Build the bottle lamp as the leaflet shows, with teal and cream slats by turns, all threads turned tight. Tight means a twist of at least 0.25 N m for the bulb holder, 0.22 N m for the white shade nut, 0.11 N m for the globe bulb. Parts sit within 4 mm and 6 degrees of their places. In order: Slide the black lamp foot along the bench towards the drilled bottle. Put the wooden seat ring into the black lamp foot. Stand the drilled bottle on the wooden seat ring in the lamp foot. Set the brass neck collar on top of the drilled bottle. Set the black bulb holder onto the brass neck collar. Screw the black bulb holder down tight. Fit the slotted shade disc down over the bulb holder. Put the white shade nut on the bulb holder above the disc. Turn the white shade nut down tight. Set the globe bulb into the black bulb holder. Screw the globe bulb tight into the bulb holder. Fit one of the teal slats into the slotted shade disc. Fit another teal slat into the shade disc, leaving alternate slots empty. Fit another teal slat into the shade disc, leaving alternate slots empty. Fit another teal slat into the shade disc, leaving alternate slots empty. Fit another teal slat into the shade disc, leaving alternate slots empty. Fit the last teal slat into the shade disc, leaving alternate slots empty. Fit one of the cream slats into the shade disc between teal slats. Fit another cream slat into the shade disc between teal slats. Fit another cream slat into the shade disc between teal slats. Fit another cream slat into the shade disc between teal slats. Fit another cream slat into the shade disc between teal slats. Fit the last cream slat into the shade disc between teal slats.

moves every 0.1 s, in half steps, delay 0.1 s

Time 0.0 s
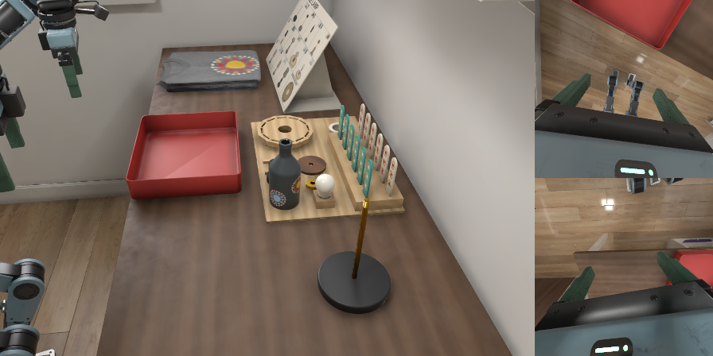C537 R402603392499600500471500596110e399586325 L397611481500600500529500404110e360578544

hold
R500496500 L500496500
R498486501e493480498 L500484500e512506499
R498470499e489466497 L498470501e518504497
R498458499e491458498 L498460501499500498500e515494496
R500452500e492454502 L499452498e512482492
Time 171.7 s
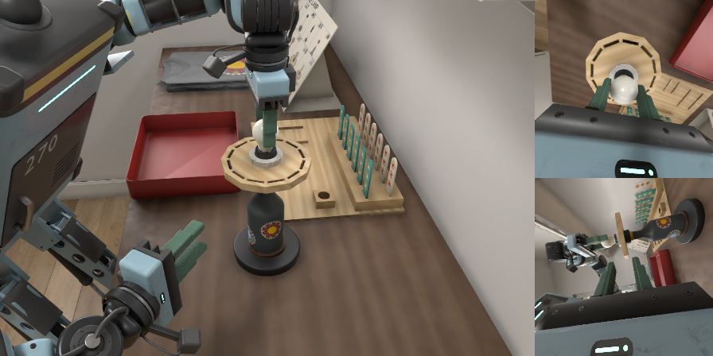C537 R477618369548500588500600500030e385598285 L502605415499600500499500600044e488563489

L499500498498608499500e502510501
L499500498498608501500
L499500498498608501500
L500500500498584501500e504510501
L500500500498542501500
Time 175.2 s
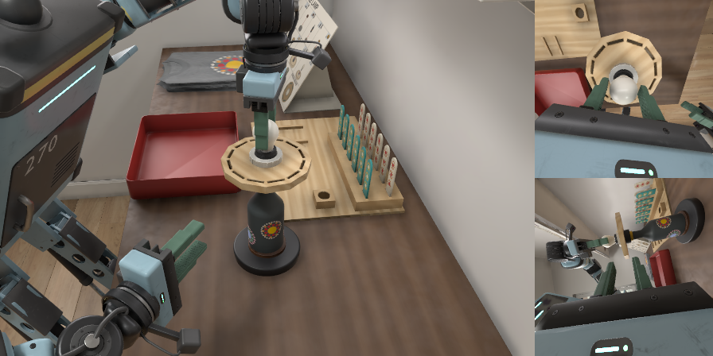C537 R477617369548500588500600500030e385598285 L502605415499600499490499401053e483548490

L500502500501458502500
hold
hold
L500500500500500500488
hold
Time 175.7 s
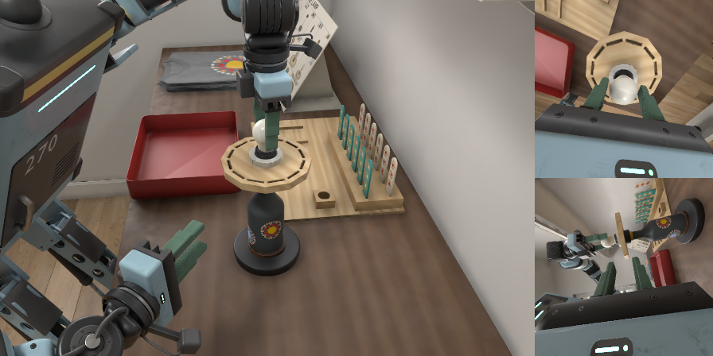C537 R477618369548500588500600500030e385598285 L502606415499600499528500404053e482546489

hold
hold
L499500498499508498500
L499500498499546498500e502504499
L499500498500588500500
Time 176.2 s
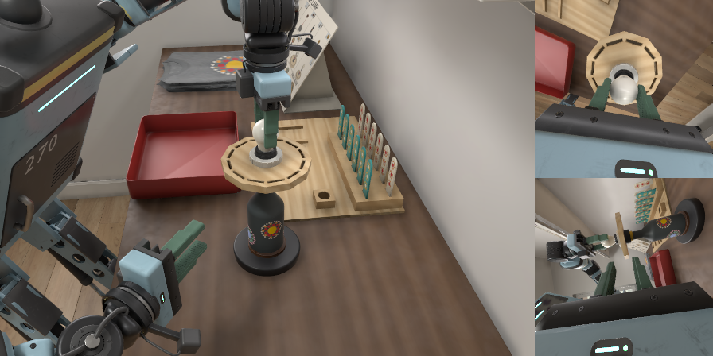C537 R477617369548500588500600500030e385598285 L502606415500600499527500404044e482547489

L499500498498606501500e509520504
L500500500498610501500
L499500498498610499500e509520502
L499500498498610501500
L499500498498612501500e509522502
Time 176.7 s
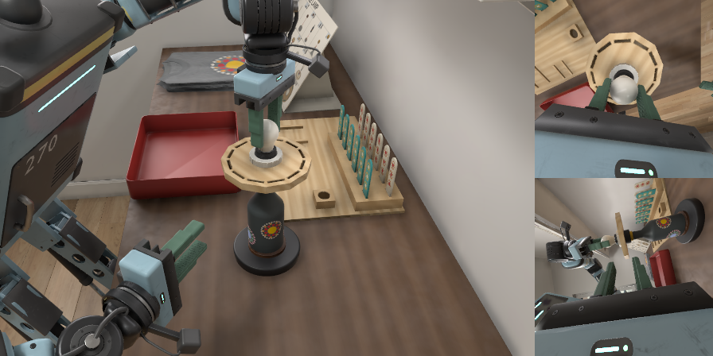C537 R477618369548500588500600500030e385598285 L502606415500600500440500420044e484551490

L499498498498610501500
L499498498498610501500e507520502
L499498498498610501500
L499498498498610501500e505516503
L500498500498610501500
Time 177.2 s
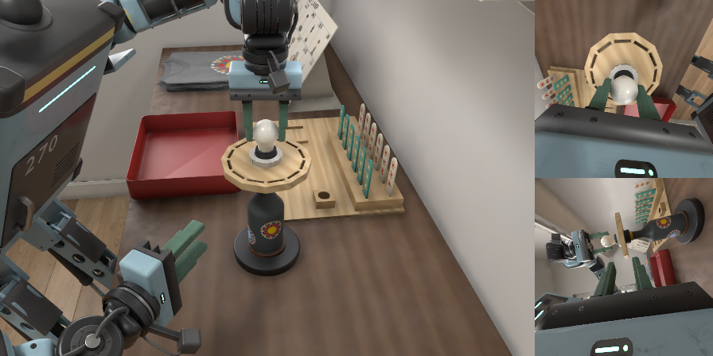C537 R477618369548500588500600500030e385599285 L502606415500600500401500511044e486557490

L500498500498610501500e504514501
L500498500499610498500
L500498500499610498500e504514499
L501498498498610499500
L501498498498610499500e502508499
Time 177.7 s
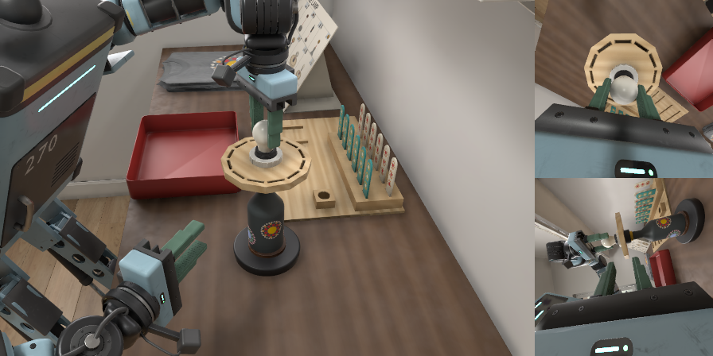C537 R477617369548500588500600500030e385598285 L502606415500600500458500591044e488562490

L499498498498610499500
L499498498498608499500
L502498499498610501500e502512501
L500498500498612501500
L499498498498604499500
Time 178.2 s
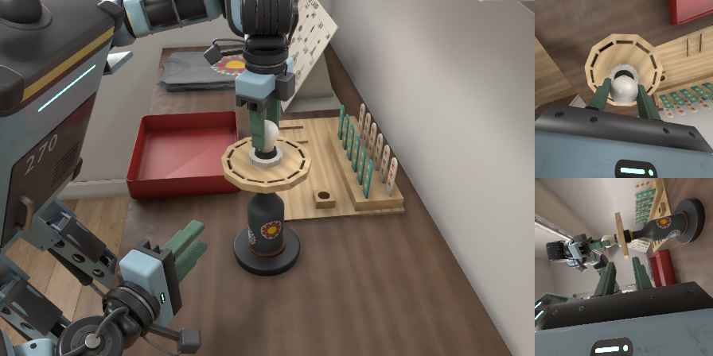C537 R477617369548500588500600500030e385598285 L502606415499600500563501578045e489566489

L500500500499568498506
hold
hold
hold
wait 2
L500500500501502502518
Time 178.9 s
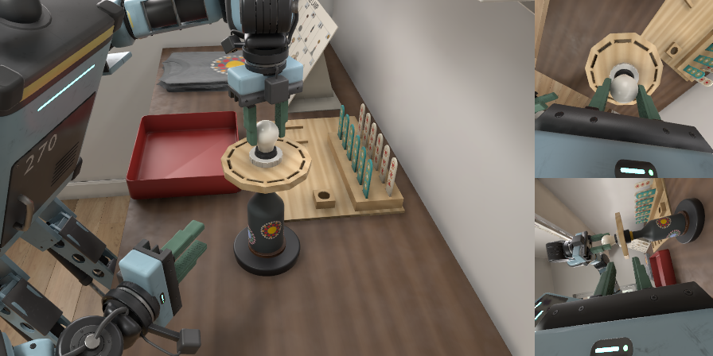C537 R477618369548500588500600500030e385598285 L502606415500600499588500548044e489567489

hold
hold
hold
L498492501
Re500502500 L500474500e496480499
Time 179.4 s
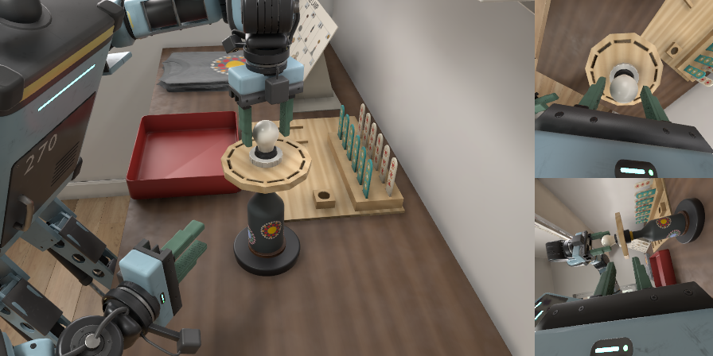C537 R477618369548500588500600500030e385598285 L502606415499600500588501547062e489567489

L501454502499498498500
L501440504499496498500
L507446511500488500500
L514470523501476502500
L521488532501468502500
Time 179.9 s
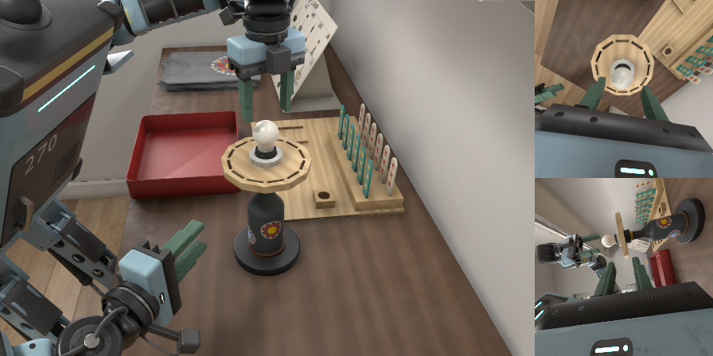C537 R477617369548500588500600500030e385598285 L503593417500600499583501556062e487560490

L521494534500464500500
L520498534502462499500e494484531
L520500534502462499500e488470534
L522500535500462500500e490478534
L522500535500462500500
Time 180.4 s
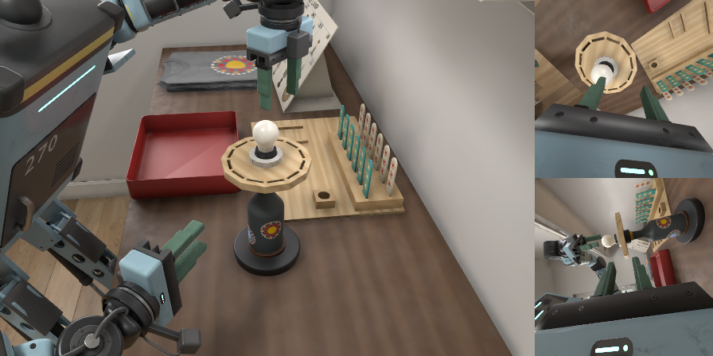C537 R477617369548500588500600500030e385598285 L509593426500600499559501581062e486556498

L522504535500462500460
L521506534500464500500
L521508534500464500500
L521510534502462499500
L521510534502462499500
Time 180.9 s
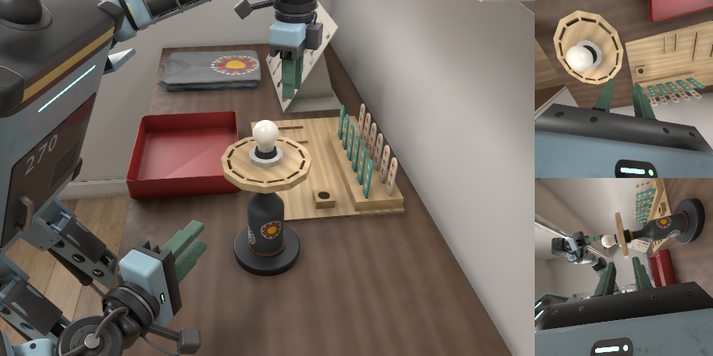C537 R477618369548500588500600500030e385598285 L514594435500600499531501595025e485557504

L522512535500462500500e495500526
L520514534500464500500
L520514536500464500500
L521514534500464500500
L521516534500462500500
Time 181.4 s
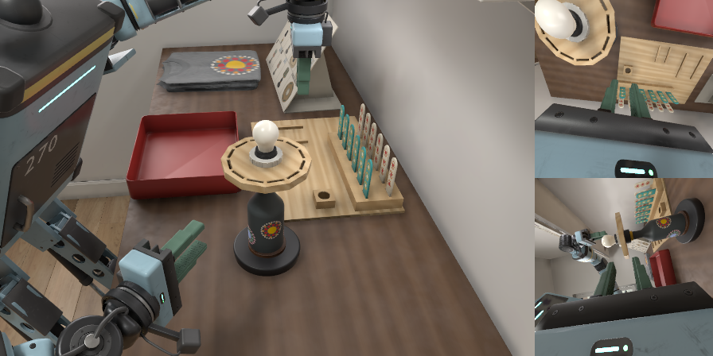C537 R477617369548500588500600500030e385599285 L520597444500600499496501600022e484558511

L521516534500462500500
L522516535500462500500
L522514535500462500500e495504520
L521516534500464500500e495500518
L521516534500464500500
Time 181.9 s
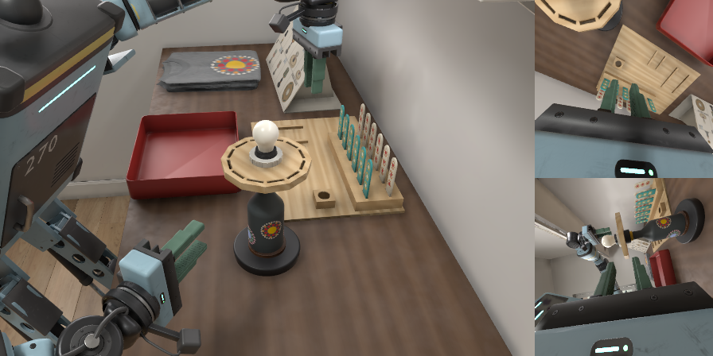C537 R477617369548500588500600500030e385598285 L526602455500600499458501591022e483561518

L521516534500462500500
L521518534501462502500
L522516535500464500500
L520518536502464499500
L520518534502462499500
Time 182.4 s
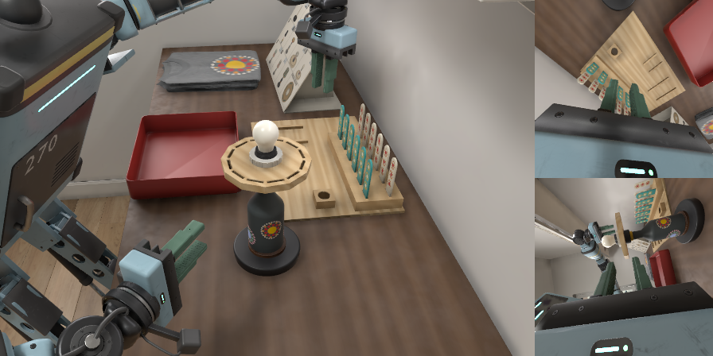C537 R477618369548500588500600500030e385598285 L532607464500600500430500571022e482563522

L521518534500462500500e497502511
L521520534500462500500
L521520534500464500500
L521524534500464500500
L522524535500462500500
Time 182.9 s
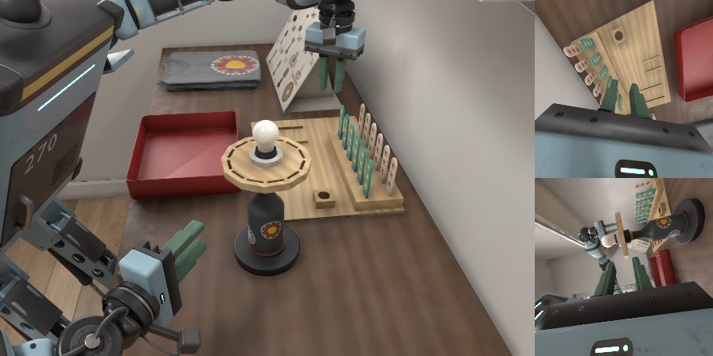C537 R477618369548500588500600500030e385598285 L537612473500600500409500542022e481566525

L522526535500462500500
L521526534500464500500
L521530534500462500500
L521532534500462500500e498510509
L521532534502464499500e501508504
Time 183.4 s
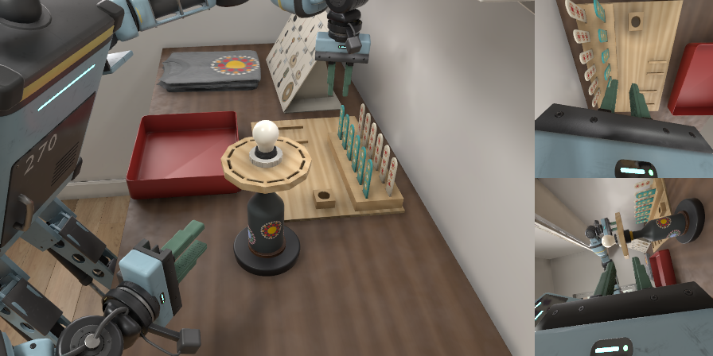C537 R477618369548500588500600500030e385598285 L542619482500600499401500511022e481569528

L521532534502464499500e499510504
L521534534500462500500e499514504
L519528532500466500500
L516524527500474500500
L510518516500482500500
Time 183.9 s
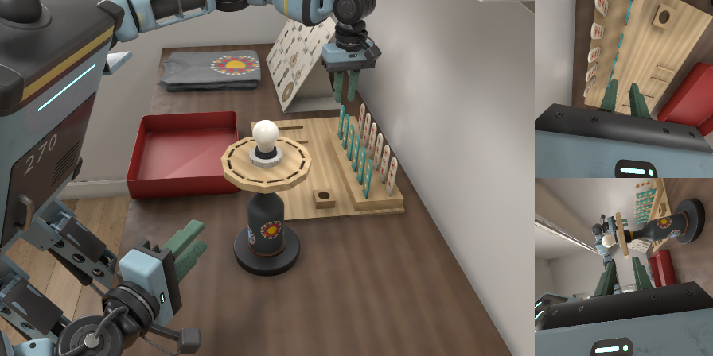C537 R477617369548500588500600500030e385598285 L548628492500600500403500477022e481572529

hold
L500500500
hold
hold
B501498495
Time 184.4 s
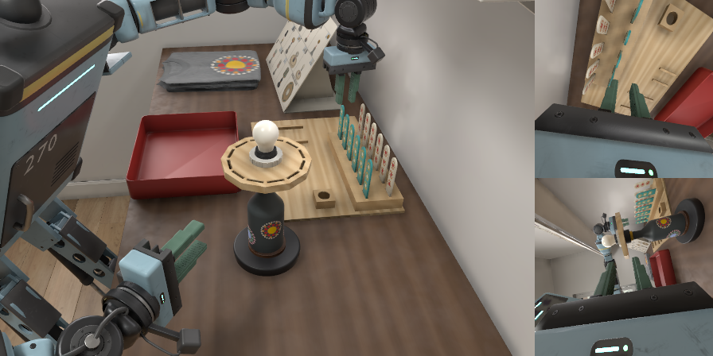C537 R477617369548500588500600500030e385598285 L549629492500600500404500473022e481573529

B504491482
B508483466
B510476455
B510475453
B509480461
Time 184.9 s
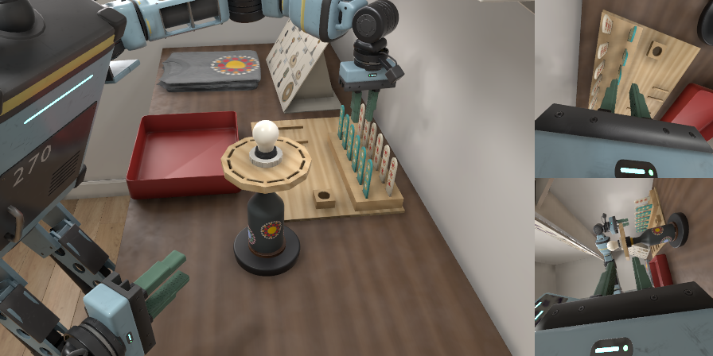C537 R471618350557500582500600500030e373598278 L556629465500600500401500484022e490573513

B505489477
hold
hold
hold
hold
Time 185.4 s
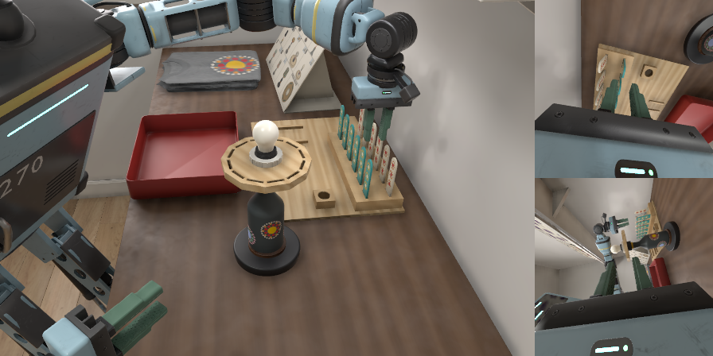C537 R467617341561500579500600500030e363598273 L558629452500600500401500489022e497573498

hold
hold
hold
L500512500
L500524500
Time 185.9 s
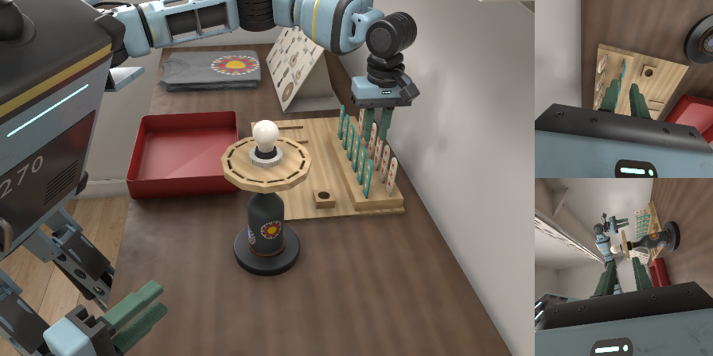C537 R467617341561500579500600500030e363598273 L558630451500600500401500490022e497573498

L502538499
L502544499
L500540500
L500526500
L500514500
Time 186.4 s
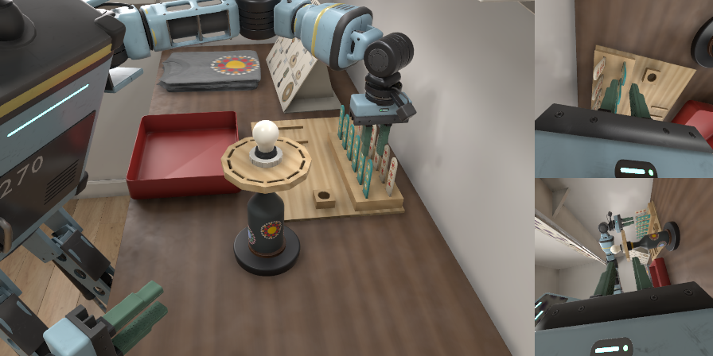C537 R467618341561500579500600500030e363598273 L558639451500600500401500490022e497577498

hold
hold
hold
L500514500
L500530500
L500548500
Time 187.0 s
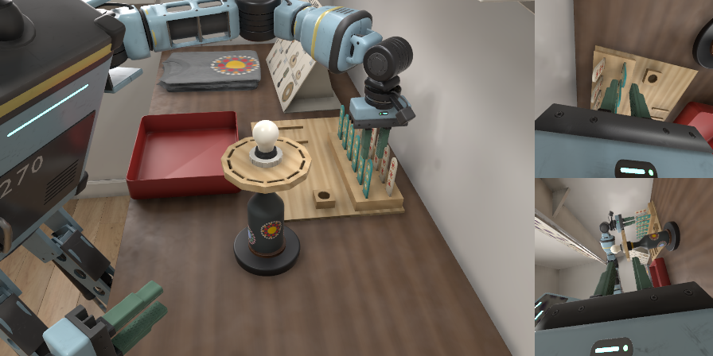C537 R467617341561500579500600500030e363598273 L558642451500600500401500490022e498580498

L500556500e499518498
L500552500501500498500
L500536500
L499518498
hold
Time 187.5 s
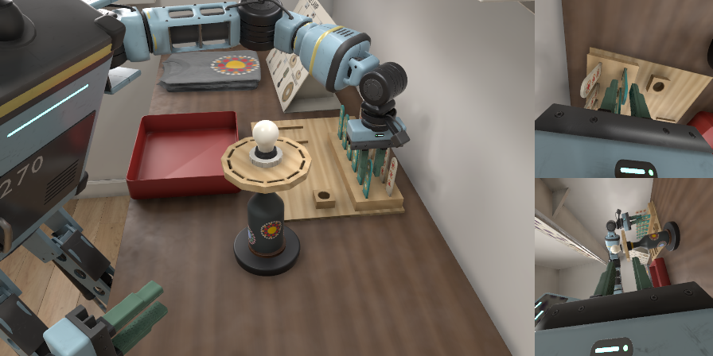C537 R467618341561500579500600500030e363598273 L558653451501600501401501490022e498583497

hold
L500500500500500500478
hold
hold
hold
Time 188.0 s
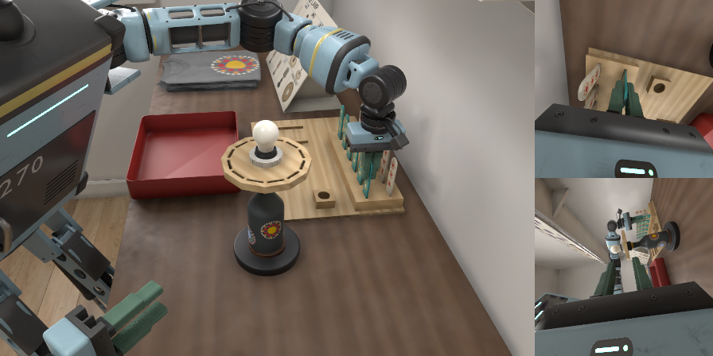C537 R467617341561500579500600500030e363598273 L558654451501600501401501490004e498584497

hold
hold
L500482500
L500462500
L498440501
L494428500
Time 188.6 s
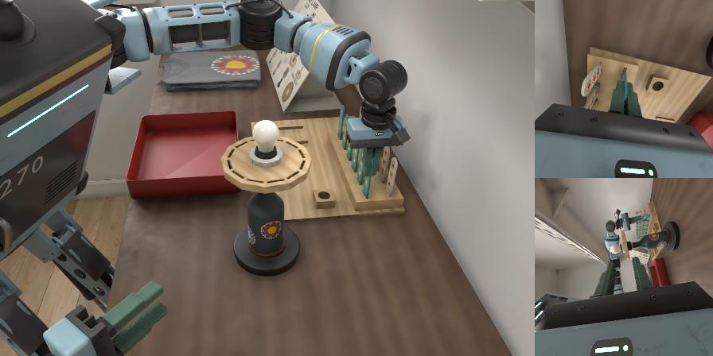C537 R467617341561500579500600500030e363598273 L558649451501600501401501490003e498581498

L477428498500498500500e493462519
L455434495500496500500
L432440495501496502500
L417440493501496502500
L411440493501494502500
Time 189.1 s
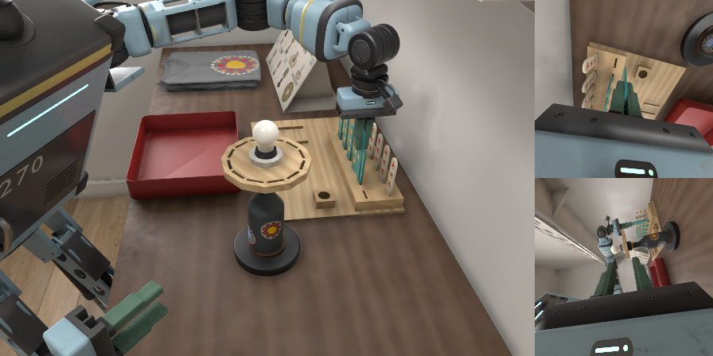C537 R467618341561500579500600500030e363598273 L547631450501600501401501487003e493572507

L409440491501494502500e474472540
L409442491499494502500
L409442491499494502500
L409440491501494502500
L409442491501494502500
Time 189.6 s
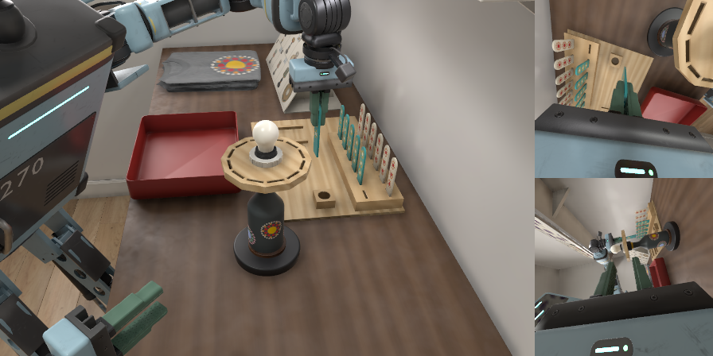C537 R467617341561500579500600500030e363599273 L523615447501600500402501481003e487566516

L411442491e483472515
L411442491501496502500e486468508
L411442491501494502500e488470503
L410446487501494502500e491470498
L411452476501496502500e496464486
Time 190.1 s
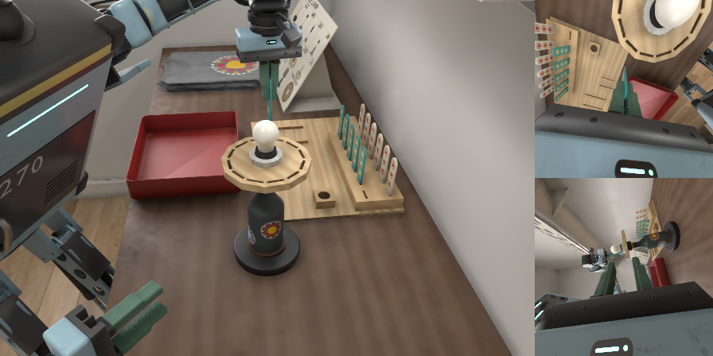C537 R467618341561500579500600500030e363598273 L499599444501600500403501477003e483559518

L411464462501496502500e504460470
L416480444e513458449
L426492427e521456430
L445500411e524458413
L465502402e523464403
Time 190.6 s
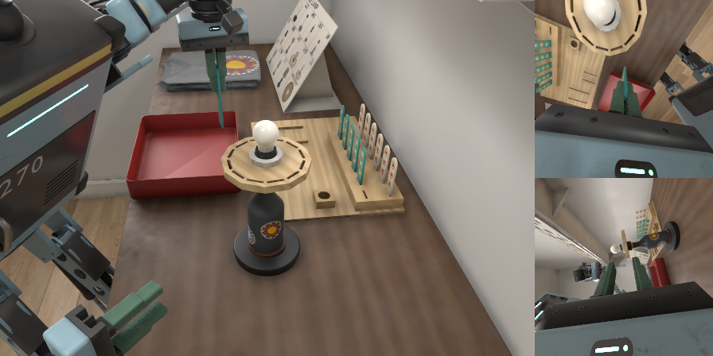C537 R467617341561500579500600500030e363598273 L477592430501600500403501475003e487547503

L489506404e522478405
L510506414e518490421
L532510442e514502451
L546512469
L545512492
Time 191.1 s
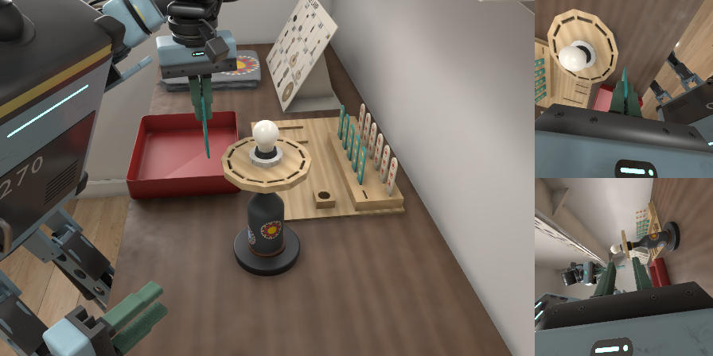C537 R467618341561500579500600500030e363598273 L478594411501600500403501475003e491544486

L536510503
L519504503
hold
L500500500
hold
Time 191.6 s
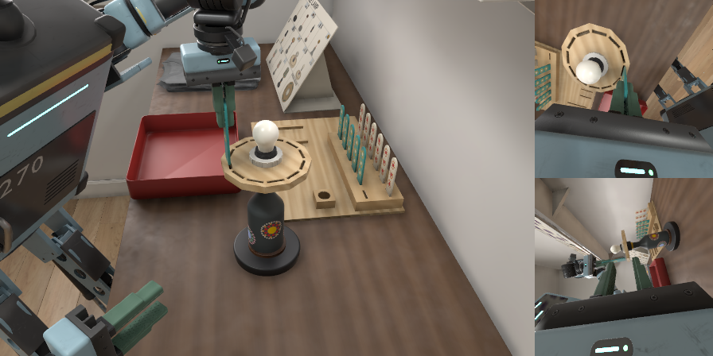C537 R467617341561500579500600500030e363598273 L485596410501600500403501474003e492547486

hold
L502504501498502501500
L503506503
L502508501501502502500
L500508500
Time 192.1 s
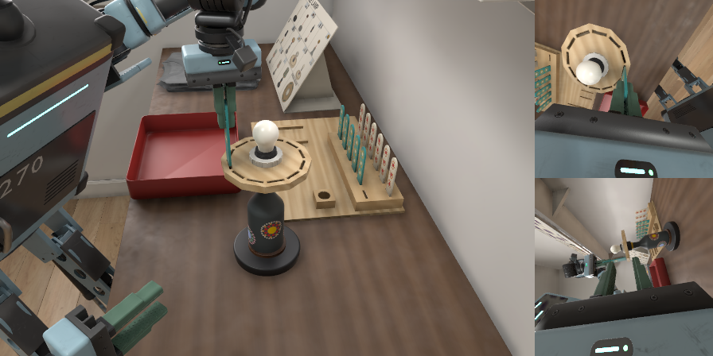C537 R467618341561500579500600500030e363598273 L486597410501600499403500476003e492548487

L500508500500500500500
L500510500
L500514500
L500518500
L500512500
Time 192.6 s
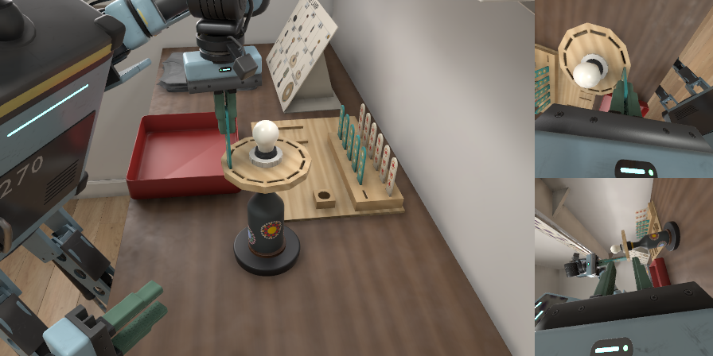C537 R467617341561500579500600500030e363598273 L486600410500600499403500476003e493549487

hold
hold
L500502500500500500510
L500502500500500500505
hold
hold
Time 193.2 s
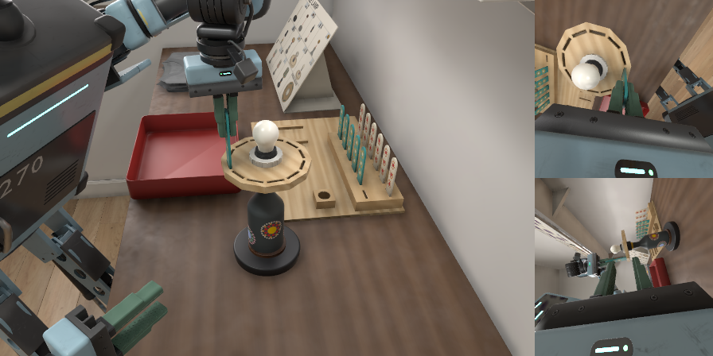C537 R467618341561500579500600500030e363598273 L486601410500600500403500476006e493550487

hold
hold
L500490500500500500512
L500474500
L500454500e489476499
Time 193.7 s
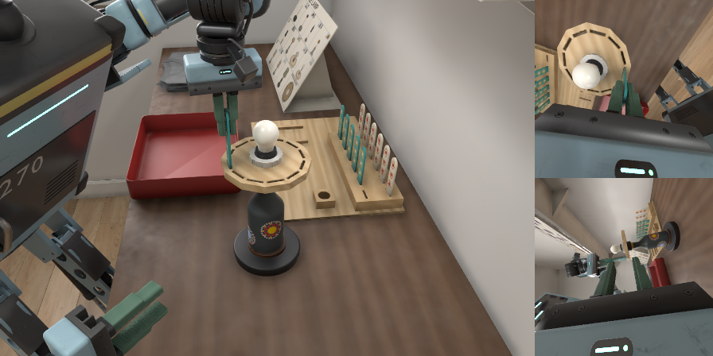C537 R467618341561500579500600500030e363598273 L486599410500600499403500476015e493550487

L500434500e485468498
L505434505e486472502
L516452512500502500500
L536474526
L557498541500504500500
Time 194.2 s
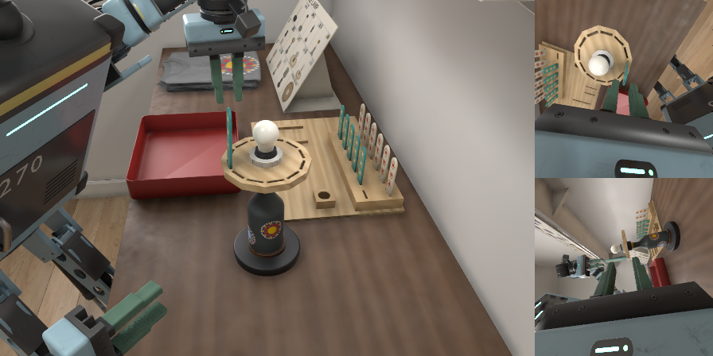C537 R467618341561500579500600500030e363598273 L489584413500600499403500476018e490544489

L572516553500504500504
L580528557500504500500e500532548
L582538559500504500500
L580544557500504500500
L577550556502504499500
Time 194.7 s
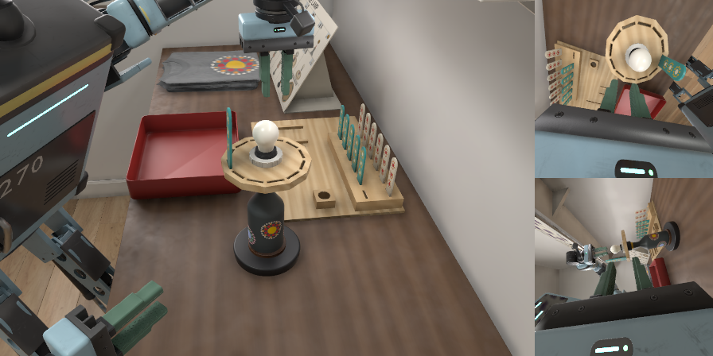C537 R467618341561500579500600500030e363598273 L508591427500600499402500480022e490551499

L577554556502504499500
L575554554500504500500e498532530
L575556554499504498500e497528526
L574556552499504498500e499528519
L574560552500504500500
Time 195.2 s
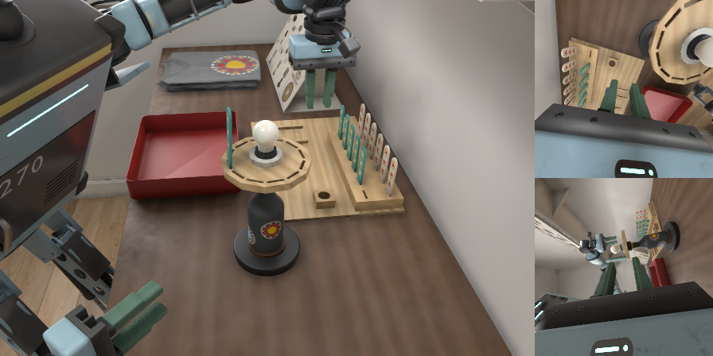C537 R467618341561500579500600500030e363598273 L528606442500600500401500484022e490561508

L572562551499504498500
L569566550499504498500
L566568546
L563572543499502498500
L558574540501504498500e510524489
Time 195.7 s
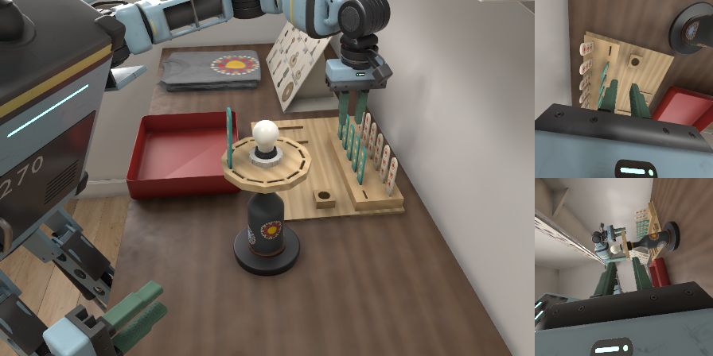C537 R467617341561500579500600500030e363598273 L547624456500600499401499487022e492570510

L554570537
L540558526500502500500
L520548513
L507528502499500498500
hold
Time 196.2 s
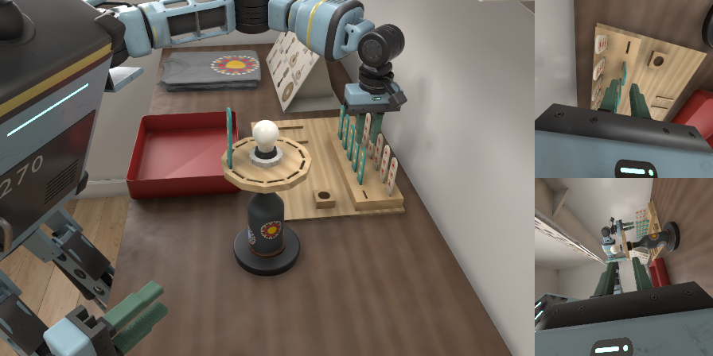C537 R467618341561500579500600500030e363598273 L557640464500600500401500489022e494578507

hold
hold
hold
L500514500
L500530500
L500548500
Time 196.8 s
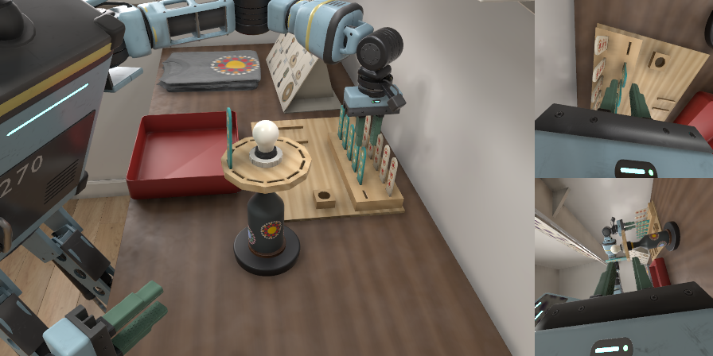C537 R467617341561500579500600500030e363598273 L557641463500600500401500489022e494578507

L500556500
L500550500
L499534498
L499518498501500498500
L500506500
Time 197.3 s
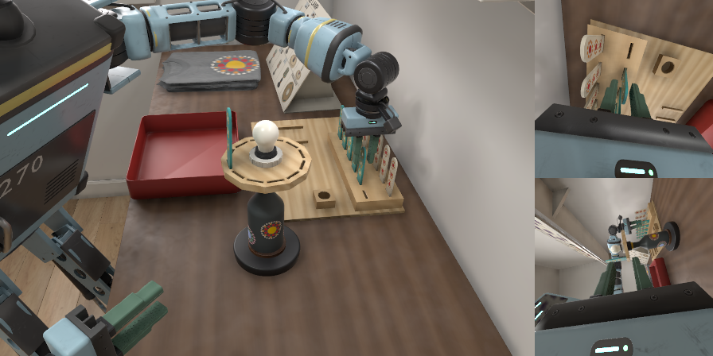C537 R467618341561500579500600500030e363598273 L557654463500600500401500489022e494584506

L499500502500500500500
hold
L500500500500500500478
hold
hold
